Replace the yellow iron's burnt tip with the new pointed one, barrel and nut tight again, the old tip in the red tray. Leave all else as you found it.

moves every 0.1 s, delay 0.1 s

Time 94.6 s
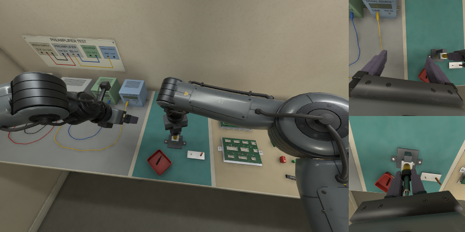C554 R504637324500600500599500512023e559546279 L451610328515586548596500471094e377541259

R500500499500552501500e501500500
R500500499500552501500e501499500
R500500499500551501500e500501501
R500500499500551501500e500501501
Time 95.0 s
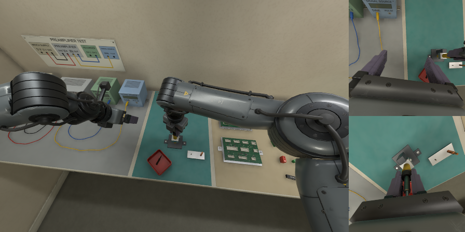C554 R504637324500600500584500446023e559546279 L451610328515586548596500471094e377541259

R500500499500552501500e502502501
R500500499500552500500e501500500
R500500499500551500500e500497499
R500500499500550500500e500500500
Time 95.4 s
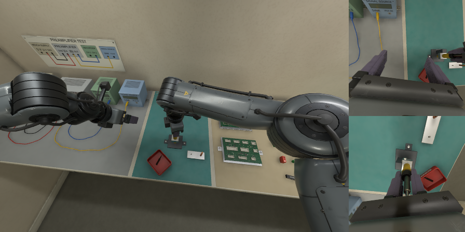C554 R504637324500600500521500402023e559547279 L451610328515586548596500471094e377541259

R500500499500548500500e501501500
R500500499500545500500e501500500
R500500499500541500500e501500500
R500500499500538500500e501500500
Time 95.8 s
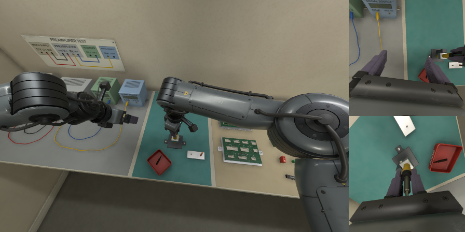C554 R504637324500600500445500416024e559547279 L451610328515586548596500471094e377541259

R500500499500535500500e501501500
R499500500500532500500e500498499
R499500500500529500500
R500500500500526500500e501503501
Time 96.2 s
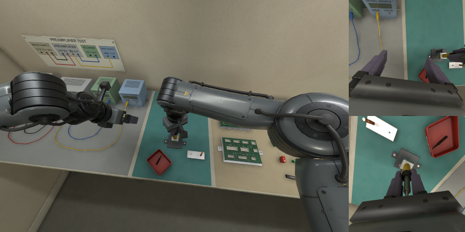C554 R503637324500600500412500453024e559546279 L451610328515586548596500471094e377541259

R500500499500524500500
R500500500500516500500
hold
hold
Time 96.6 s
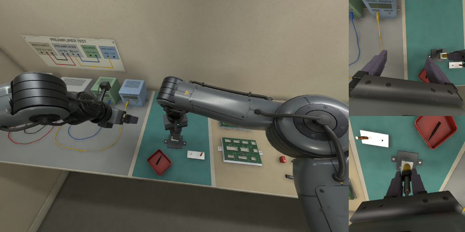C554 R504637324500600500402500479024e559548279 L451610328515586548596500471094e377541259

R500500500500507500500
R500500500500515500500
R500500500500518500500
R500500500500516500500
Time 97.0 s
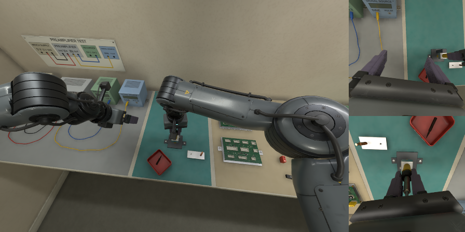C554 R504637324500600500400500493024e559549279 L451610328515586548596500471094e377541259

R500500500500510500500
hold
hold
R500500501500501500526
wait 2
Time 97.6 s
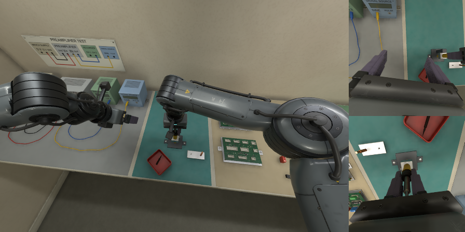C554 R504637324500600500400500504023e560550280 L451610328515586548596500471094e377541259

hold
hold
hold
hold
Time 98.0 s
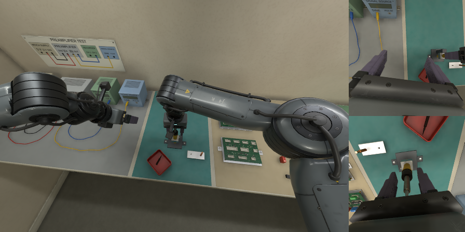C554 R504637324500600500400500505049e560550280 L451610328515586548596500471094e377541259

hold
R500498500500500500540e501494498
R500488500500500500540e499483495
R500475500500500500530e499477493
R500462500e499473491
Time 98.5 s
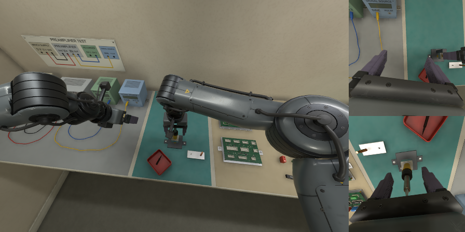C554 R504635324500600500400500505078e559547279 L451610328515586548596500471094e377541259

R501455499e498467487
R504456498502496500500e501466486
R509462495504491499500e510470486
R520474490508481497500
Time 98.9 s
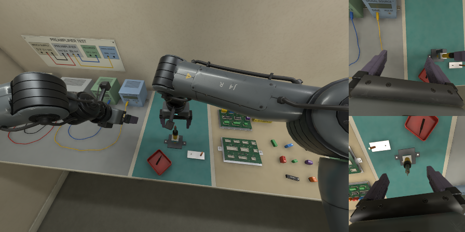C554 R504617323500600501400500503093e559533274 L451610328515586548596500471094e377541259

R531487486512471496500
R535494483514467496500
R535495482514467496500
R533495482514467496500
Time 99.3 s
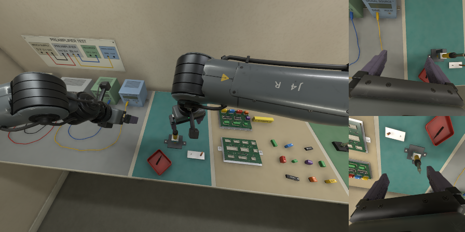C554 R514610319502599516404506471093e577523267 L451610328515586548596500471094e377541259

R532495483513467495500
R529495484512470496500
R524496486510475497500
R514498492506486498500
